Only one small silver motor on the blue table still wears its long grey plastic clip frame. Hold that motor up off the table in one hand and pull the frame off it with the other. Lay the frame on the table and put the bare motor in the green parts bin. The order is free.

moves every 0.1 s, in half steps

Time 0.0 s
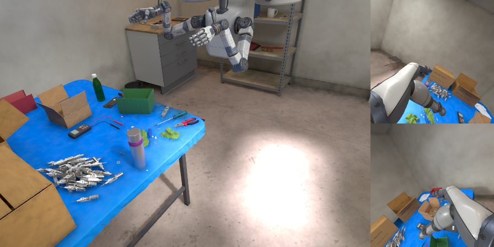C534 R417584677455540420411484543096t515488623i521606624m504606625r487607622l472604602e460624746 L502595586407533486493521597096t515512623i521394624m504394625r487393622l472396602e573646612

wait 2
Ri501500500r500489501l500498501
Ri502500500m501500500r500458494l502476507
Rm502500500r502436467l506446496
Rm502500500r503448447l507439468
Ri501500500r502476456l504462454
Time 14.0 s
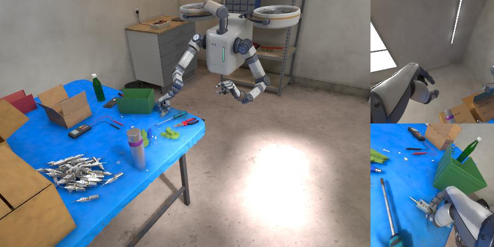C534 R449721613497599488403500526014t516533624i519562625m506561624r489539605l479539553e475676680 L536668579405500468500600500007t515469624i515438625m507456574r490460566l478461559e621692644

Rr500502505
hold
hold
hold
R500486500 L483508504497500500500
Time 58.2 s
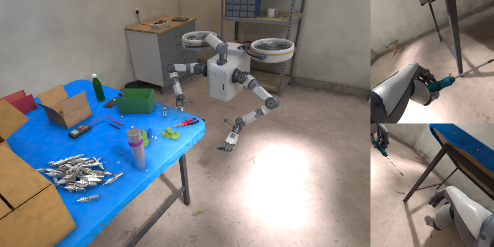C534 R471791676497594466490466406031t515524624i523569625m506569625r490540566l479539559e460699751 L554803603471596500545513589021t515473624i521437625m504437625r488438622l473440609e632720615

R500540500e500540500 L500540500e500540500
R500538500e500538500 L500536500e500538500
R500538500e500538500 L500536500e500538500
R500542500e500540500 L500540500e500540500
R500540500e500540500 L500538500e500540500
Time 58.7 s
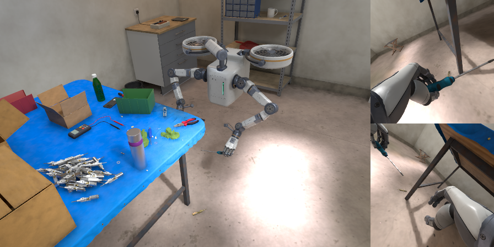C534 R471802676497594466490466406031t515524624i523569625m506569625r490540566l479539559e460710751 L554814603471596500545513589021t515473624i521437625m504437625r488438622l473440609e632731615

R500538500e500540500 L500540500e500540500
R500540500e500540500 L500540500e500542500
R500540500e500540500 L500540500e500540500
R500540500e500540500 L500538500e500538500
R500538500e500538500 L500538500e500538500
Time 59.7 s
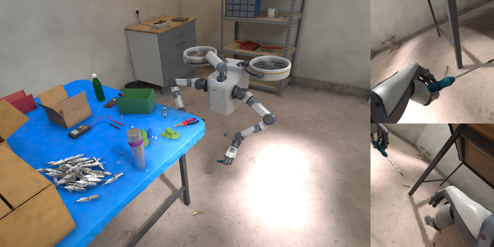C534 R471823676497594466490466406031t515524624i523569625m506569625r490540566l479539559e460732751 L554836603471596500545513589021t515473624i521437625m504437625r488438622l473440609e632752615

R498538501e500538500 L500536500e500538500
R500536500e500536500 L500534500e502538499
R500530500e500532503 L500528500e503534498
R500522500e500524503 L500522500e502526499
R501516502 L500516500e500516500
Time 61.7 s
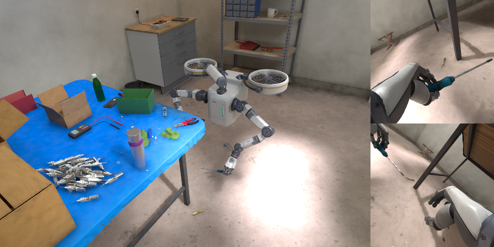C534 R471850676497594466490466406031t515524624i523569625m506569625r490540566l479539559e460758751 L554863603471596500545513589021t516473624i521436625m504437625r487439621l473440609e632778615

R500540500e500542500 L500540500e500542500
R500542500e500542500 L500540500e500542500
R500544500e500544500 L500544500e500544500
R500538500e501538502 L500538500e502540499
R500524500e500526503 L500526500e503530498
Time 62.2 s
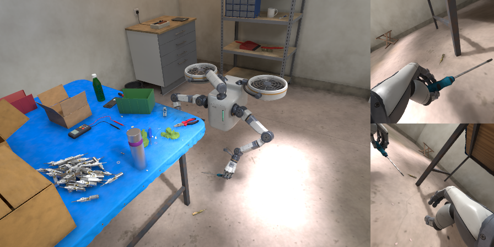C534 R471861676497594466490466406031t515524624i523569625m506569625r490540566l479539559e460769752 L554874603471596500545513589021t516473624i521436625m504437625r487439621l473440609e632790615

R500510500 Lt501475492i499515495m500504499r500502500
hold
hold
hold
hold
L507506485500492500500
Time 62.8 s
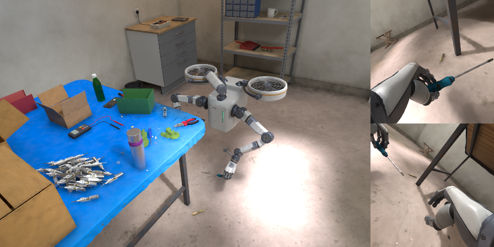C534 R471862676497594466490466406031t515524624i523569625m506569625r490540566l479539559e460771752 L554874603471596500545513589021t515473624i521436625m504437626r487438622l473440609e632791615

L514514468500484500500
L518520453500476500500
L522522445500470500500
L523524439498468501500
L523528435498466501500
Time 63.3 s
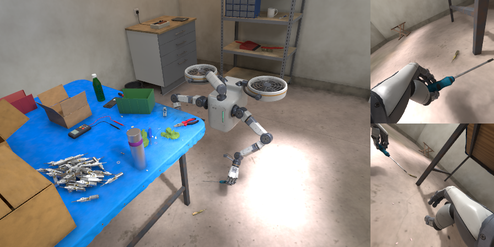C534 R471862676497594466490466406031t515524624i523569625m506569625r490540566l479539559e460771752 L559880590471596493523514596021t515473624i521436625m504437626r487438622l473440609e630794615

L514528434500466500500
L503530432500466500500
L483532434500466500500
L463534433500466497500e426546489
L448534437499468496500e410546488
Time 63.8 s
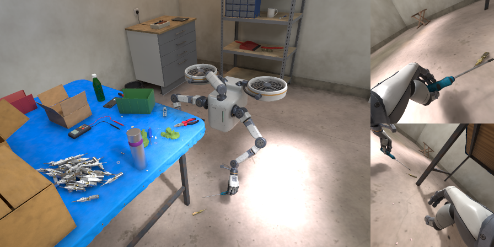C534 R471862676497594466490466406031t515524624i523569625m506569625r490540566l479539559e460771752 L557889571475596485492513599021t515473624i521436625m504437626r487438622l473440609e618804614

L443534440499472496500e401544494
L448532454500478497500e408536501
L455524464499482498500
L463520475499488498500
L471514484500494500500
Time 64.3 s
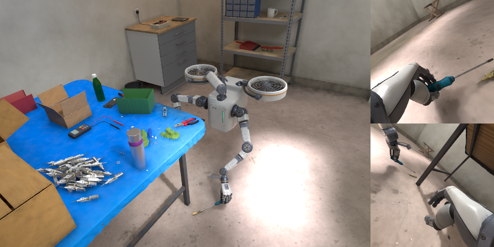C534 R471862676497594466490466406031t515524624i523569625m506569625r490540566l479539559e460771752 L544897559481596481473513595021t515473624i521436625m504437626r487438622l473440609e595813615

L479510491
L484508494500498500500
hold
hold
hold
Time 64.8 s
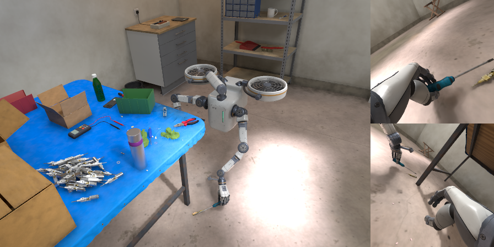C534 R471862676497594466490466406031t515524624i523569625m506569625r490540566l479539559e460771752 L540899558481596481471513595021t515473624i521436626m504437626r487438622l473440609e589814616

hold
L498506497
L494514495
L489520495500502500500
L492524496499504498500
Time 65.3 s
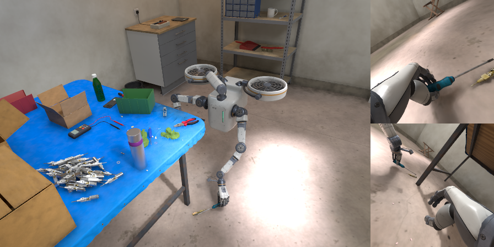C534 R471862676497594466490466406031t515524624i523569625m506569625r490540566l479539559e460771752 L539902557482596481472513595021t515473624i521436625m504437626r487438622l473440609e585815617

L496524498
L502522503498504501500
L510514510498512501500
L520508518500520500500
L523502523501524502500
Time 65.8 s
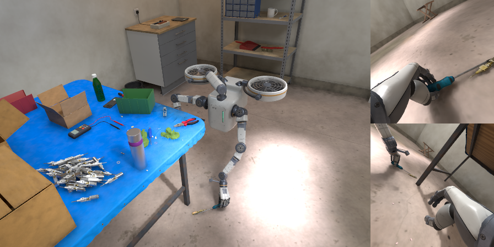C534 R471862676497594466490466406031t515524624i523569625m506569625r490540566l479539559e460771752 L541906559479596483483514598021t515473624i521436626m504437626r487438622l473440609e585816619

L523502525501524502500
L518500529500516500500
L515500536500510500500
L512500538501508502500e533496499
L514502537500508500500
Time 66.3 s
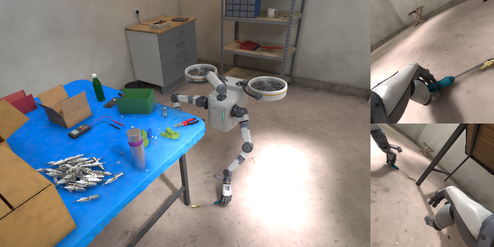C534 R471862676497594466490466406031t515524624i523569625m506569625r490540566l479539559e460771752 L546906569477596486495514599021t515473624i521436626m504437626r487438622l473440609e598815618

L513500535500508500500t501476492i500516494m500505498r501504499
L514500537500508500500
L511500534500506500500
L510502532501506502500
L507500524501506502500
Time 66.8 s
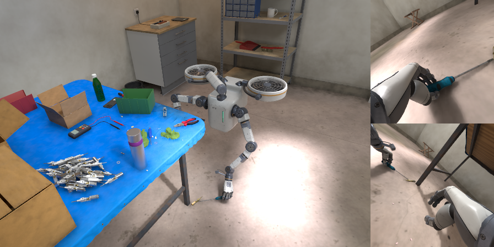C534 R471862676497594466490466406031t515524624i523569625m506569625r490540566l479539559e460771752 L549907578476596487502514599021t515473624i522437625m504437625r488438622l473440609e605815619

L507500520
L504500509500502500500
hold
hold
hold
L505494489
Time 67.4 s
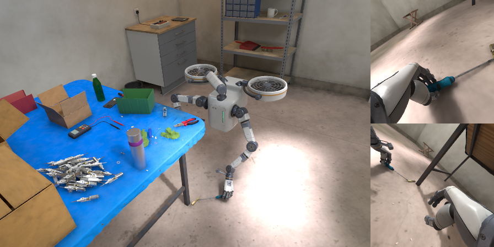C534 R471862676497594466490466406031t515524624i523569625m506569625r490540566l479539559e460771752 L550907580476596488503513599021t515473624i522437625m504437625r488438622l473440609e607815620

L510488476500502500500
L509486464
L504486458500504500500
L489490449498504501500e481490479
L472496446498506501500
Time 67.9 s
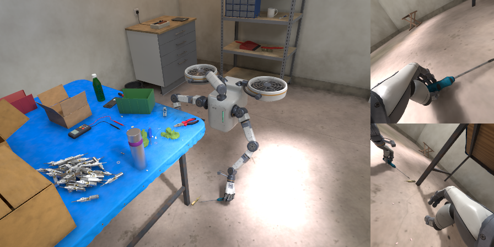C534 R471862676497594466490466406031t515524624i523569625m506569625r490540566l479539559e460771752 L550904570475596488506514599021t515473624i522437625m504437625r488438622l473440609e606812616

L462498446500506500500
L463498448500504500500
L463500462500504500500
L465506481500506500500
L465508495
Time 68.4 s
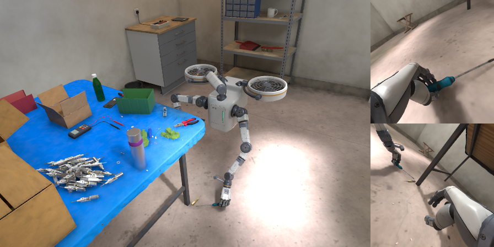C534 R471862676497594466490466406031t515524624i523569625m506569625r490540566l479539559e460771752 L540904559475596490511513598021t515473624i522437625m504437625r488438622l473440609e593813614

L467506506500504500500
L476506515
L485506520
L496504525
L502502528498502501500
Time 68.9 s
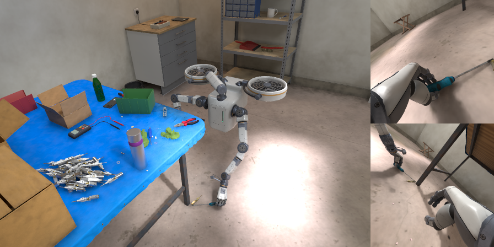C534 R471862676497594466490466406031t515524624i523569625m506569625r490540566l479539559e460771752 L535906563475596490513513598021t515473624i522437625m504437625r488438622l473440609e590815616

L507502527
L505502528501500502500e519498499
L504500529
L505500531
L504502534
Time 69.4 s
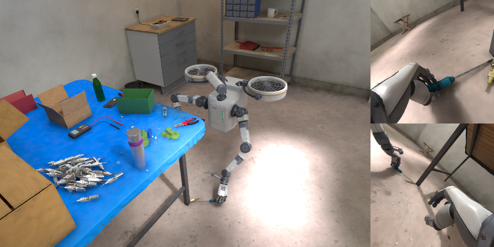C534 R471862676497594466490466406031t515524624i523569625m506569625r490540566l479539559e460771752 L536906571474596490513514598021t515473624i522437625m504437625r488439622l473440609e595815617

L503502535
L502500538501498502500
L499500540
L497502541
L499502540498498501500
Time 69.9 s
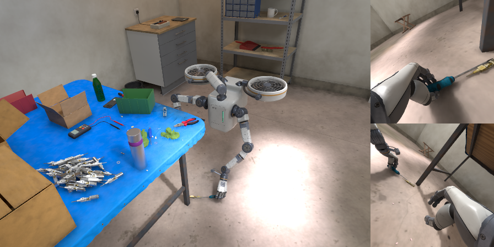C534 R471862676497594466490466406031t515524624i523569625m506569625r490540566l479539559e460771752 L536907581474596490512513598021t515473624i522437625m504437625r488439622l473440609e599817620

L499500540
L498500538501498502500
L500502534e503504505
L499502533
L500500527
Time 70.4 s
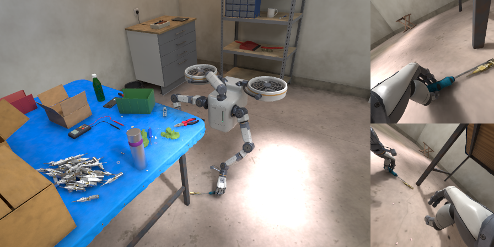C534 R471862676497594466490466406031t515524624i523569625m506569625r490540566l479539559e460771752 L536907591473596490510514599021t515473624i522437625m504437625r488439622l473440609e601818622

L499500520
L500500510500498500500
hold
hold
hold
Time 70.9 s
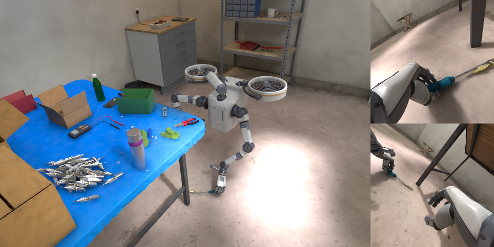C534 R471862676497594466490466406031t515524624i523569625m506569625r490540566l479539559e460771752 L536907594474596489510514599021t515473624i522437625m504437625r488439622l473440609e601819624

L499500508
L497500520
L494500529
L494500533
L495500538
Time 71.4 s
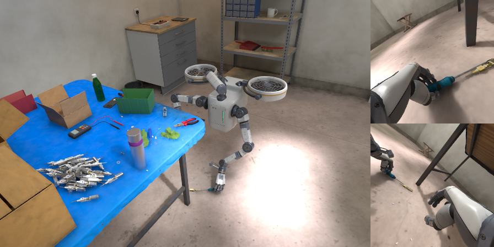C534 R471862676497594466490466406031t515524624i523569625m506569625r490540566l479539559e460771752 L535907600474596489509514599021t515473624i522437625m504437625r488439622l473440609e601820626

L493498539500502503500
L494500541
L497500544
L498500543t502476492i498516494m501504499e496506512
L500500544
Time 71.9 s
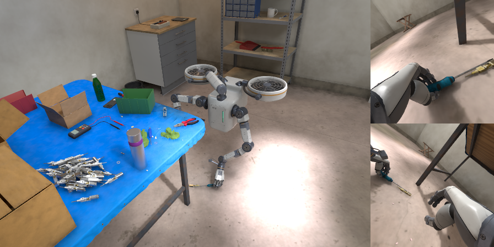C534 R471862676497594466490466406031t515524624i523569625m506569625r490540566l479539559e460771752 L534907612473596489510514598021t515473624i521437625m504437625r488439622l473440609e601822630

L498500543
L500500544
L499500540
L498500536
L499500530
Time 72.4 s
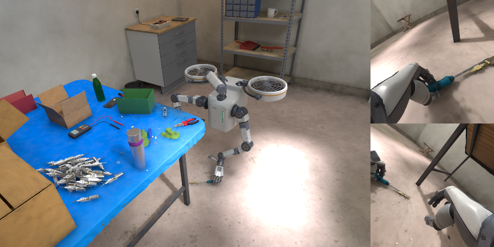C534 R471862676497594466490466406031t515524624i523569625m506569625r490540566l479539559e460771752 L534907623473596489510514599021t516473624i520436625m505438625r488440622l473440609e601824635

L501500522
L501500512
hold
hold
R507512483503498500500t500499500 L501494492
